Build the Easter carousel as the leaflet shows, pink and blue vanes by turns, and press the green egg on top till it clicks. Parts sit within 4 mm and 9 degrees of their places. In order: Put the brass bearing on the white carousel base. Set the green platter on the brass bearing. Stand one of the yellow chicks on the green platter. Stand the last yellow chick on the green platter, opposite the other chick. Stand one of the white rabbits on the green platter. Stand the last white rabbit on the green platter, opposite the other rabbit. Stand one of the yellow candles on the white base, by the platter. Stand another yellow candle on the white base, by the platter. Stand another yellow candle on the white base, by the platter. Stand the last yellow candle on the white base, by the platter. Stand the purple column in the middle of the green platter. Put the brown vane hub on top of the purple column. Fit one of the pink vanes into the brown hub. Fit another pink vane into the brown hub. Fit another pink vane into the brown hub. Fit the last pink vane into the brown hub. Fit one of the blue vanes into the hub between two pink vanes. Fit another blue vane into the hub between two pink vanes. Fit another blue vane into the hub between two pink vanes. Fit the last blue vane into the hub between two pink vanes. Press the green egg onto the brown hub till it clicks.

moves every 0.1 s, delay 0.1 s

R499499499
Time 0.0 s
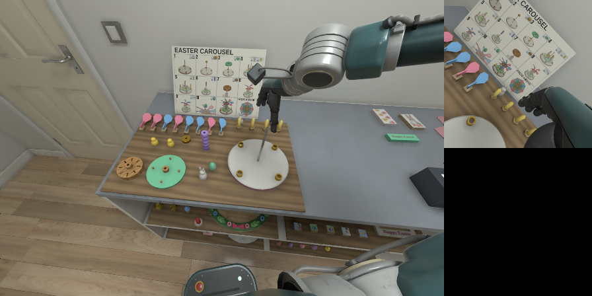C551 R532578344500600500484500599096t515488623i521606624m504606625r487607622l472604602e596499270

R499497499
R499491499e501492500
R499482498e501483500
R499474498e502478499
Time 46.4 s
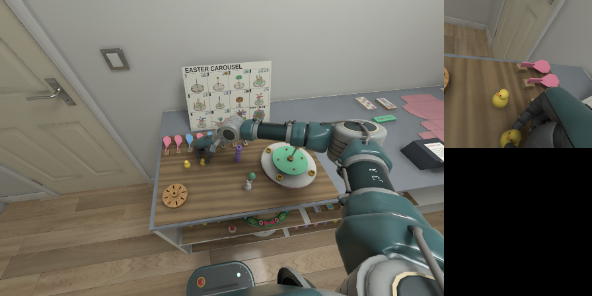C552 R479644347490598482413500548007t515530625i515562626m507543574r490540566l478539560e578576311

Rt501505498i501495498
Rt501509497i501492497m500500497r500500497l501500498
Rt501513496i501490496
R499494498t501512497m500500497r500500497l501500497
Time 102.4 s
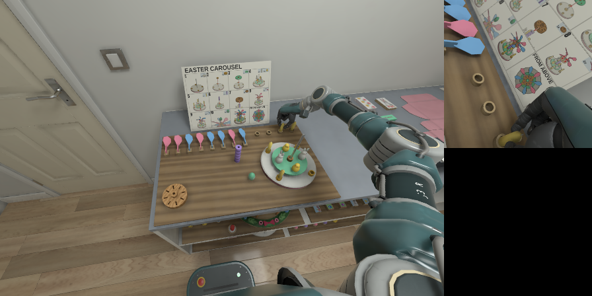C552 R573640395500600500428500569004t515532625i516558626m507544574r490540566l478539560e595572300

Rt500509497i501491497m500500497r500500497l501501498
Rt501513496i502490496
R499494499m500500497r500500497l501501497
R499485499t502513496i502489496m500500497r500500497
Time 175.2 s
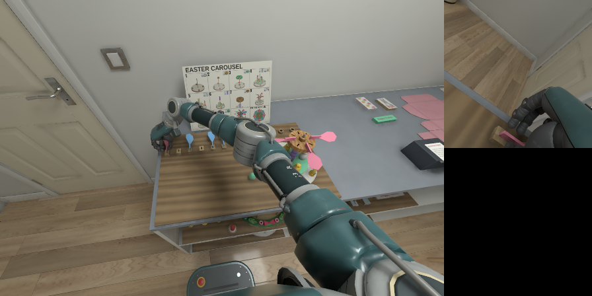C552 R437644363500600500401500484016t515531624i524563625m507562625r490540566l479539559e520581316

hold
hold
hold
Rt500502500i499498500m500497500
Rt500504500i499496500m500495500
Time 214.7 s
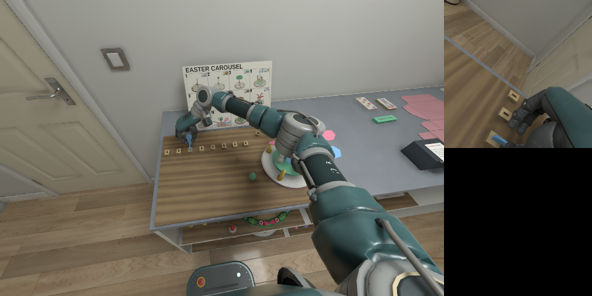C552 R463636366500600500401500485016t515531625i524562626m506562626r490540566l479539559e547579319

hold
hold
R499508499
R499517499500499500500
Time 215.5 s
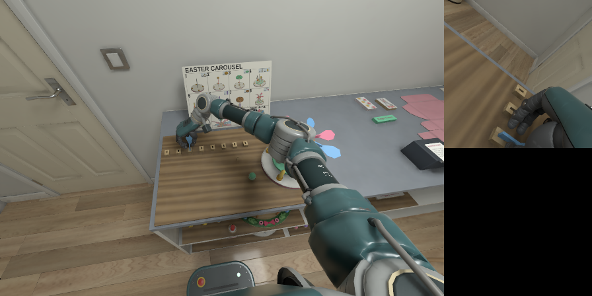C552 R462644366500600500401500484016t515531625i524562626m506562626r490540566l479539559e544583318

R500500499
hold
Rt500504500i500495500m500496500
Rt500506500i500493500m500494500
Ri499492499m500494499
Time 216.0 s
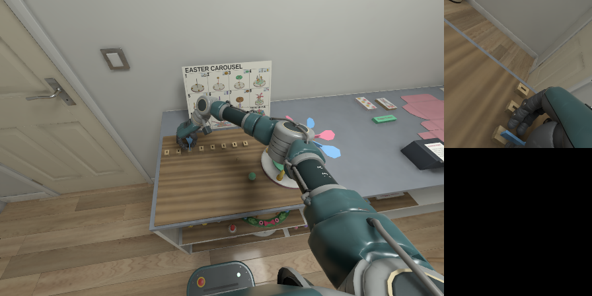C552 R462645366500600500401500484012t515533625i524560626m506560626r490540566l479539559e544583318

Rt500505499i499492499m500494499
Rt500505500m500494500
Rt500500499i500499500
Rt500504499i499498499m500500499r500500499
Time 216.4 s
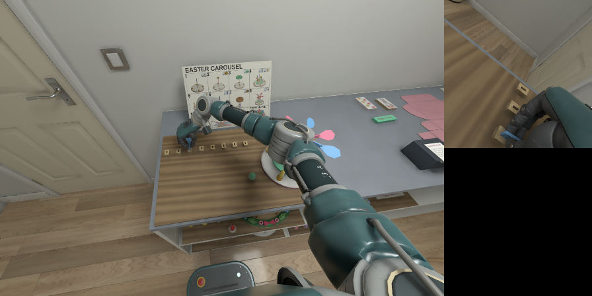C552 R462644366500600500401500484001t515537625i524553626m507554626r490540566l479539559e544583318

Rt501508497i499496498m500499498r500500497l500500498
R500498499
R500490499t501508498i499495499m499497499r500500497l501500497
R502481499r499500497e504489504
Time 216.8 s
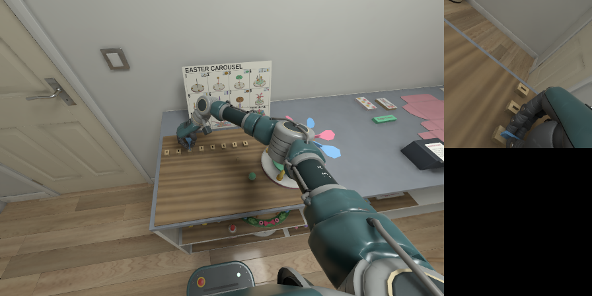C552 R463644366500600500401500484001t515538624i524553626m507554625r491540564l479539558e544583318

R512473497501497500500i499495498l501501498e515485504
R526468496500494500500m500497498r500500497l500500498
R543469494500491501500
R554473493500488501500r500501497l500500498
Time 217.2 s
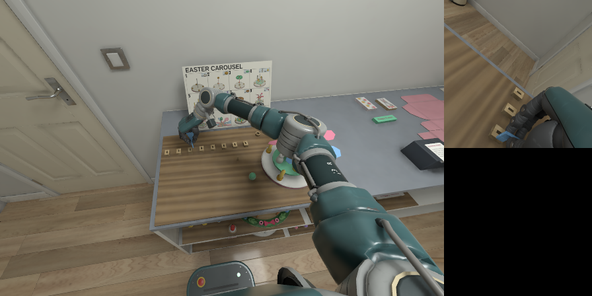C552 R468634366500600501402500480000t515538625i524552626m506554625r490540561l479540555e551578319

R559476493500487501500e541490492
R559475493499487501500e536489492
R559475493499487500500r500501499l500501499e534488490
R559476493499486500500e531489489
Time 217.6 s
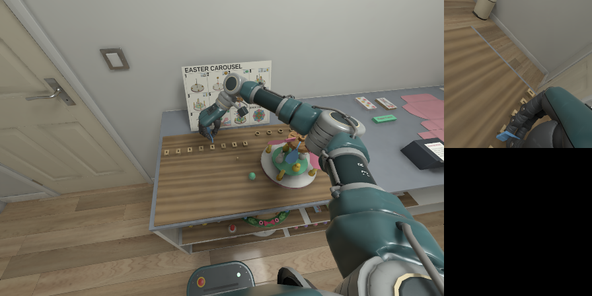C552 R494622363498600501408498461000t515538624i524553625m506554625r490541558l479540553e572573315

R559476493499486501500e529489488
R560476493499487501500e527489488
R560476493499487501500e524486489
R560476492499486500500
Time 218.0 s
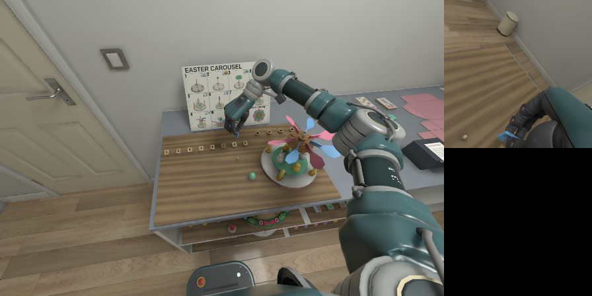C552 R519613361496600500417497445000t515538624i524553625m506554625r490542558l478541552e585568309

R560476490499486500500
R559479488499486500500
R559480485499486501500
R557483484499487501500
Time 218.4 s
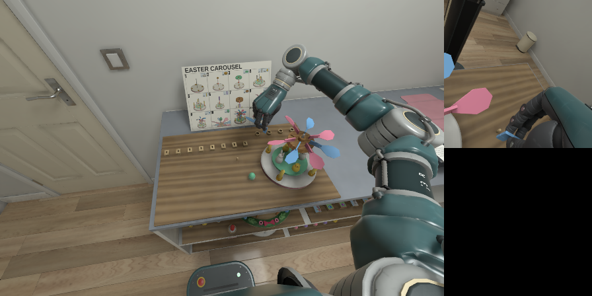C552 R544604357495600499429496429000t515538624i524553625m506554625r490542558l478541552e594564303

R545492486499490500500e515490488
R530501490499493499500e510490491
R514503494e504492498
Re500498501
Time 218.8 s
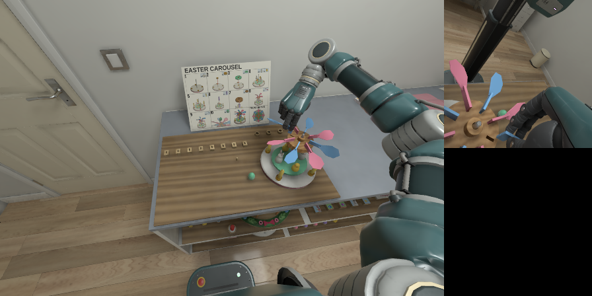C552 R561601352495600498439495421000t515538624i524553625m506554625r490542558l478541552e599560299

R499500499500499500500
hold
hold
hold
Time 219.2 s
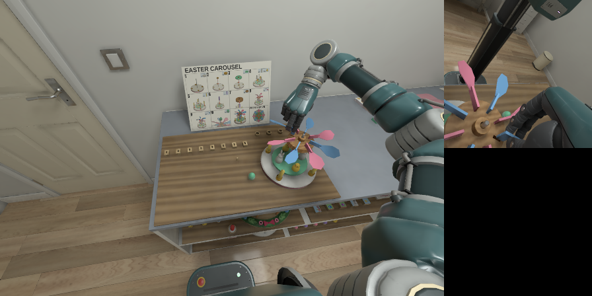C552 R561602352495600497440495420000t515538624i524553625m506554625r490542558l478541552e599560299

R499500497501502498500
R499502497501504497500
R500504497501503498500
R500505498
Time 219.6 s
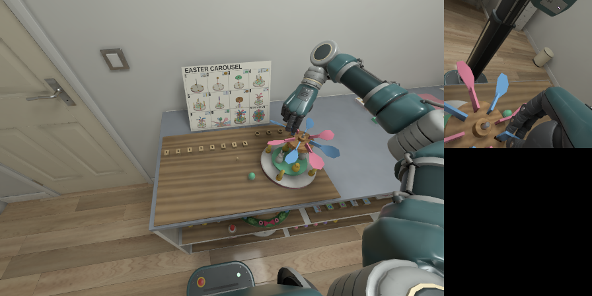C552 R562603352498600498437497422000t515538624i524553625m506554625r490542558l478541552e600560298

R499504499
R499503499
R499503498
R499504498
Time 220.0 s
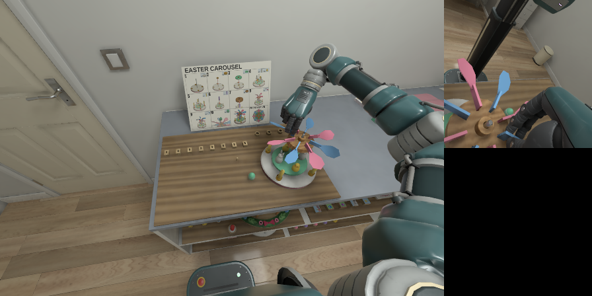C552 R562604352497600499437497422000t515538624i524553625m506554625r490542558l478541552e600561298

R499505498
R499505499
hold
hold
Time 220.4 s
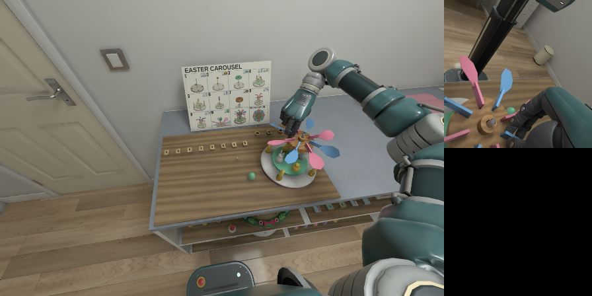C552 R562607352497600498437497422000t515538624i524553625m506554625r490542558l478541552e600562298

hold
Rt501505498i499497499m500498499
Rt500501500i500499500m500499500
Rt500499500i500501500m500501500
Rt500499500i500501500m500502500
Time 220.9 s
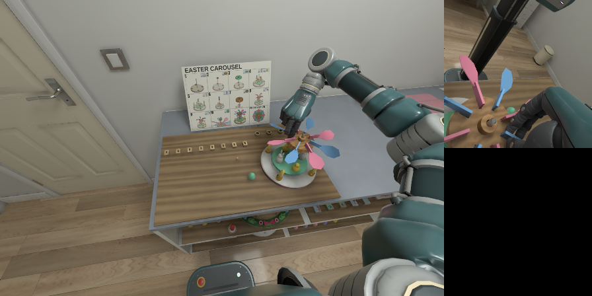C552 R562607352497600499437497422002t515537625i524553626m506555625r490542558l478541552e600562298

Rt500498500i500502500m500502500
Rt500497500i500503500m500503500
Rt500494500i500508500m500506500r500500502l500500502
Rt500496500r500499504l501498503
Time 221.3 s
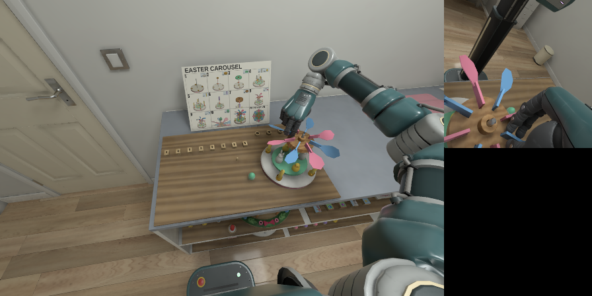C552 R562607352497600499437497422007t515535625i524556626m506558625r490542558l478541552e600562298

Rl501498503
Rr500500504l501498503
R499497498l500500502
R499488498r500500502l500500502
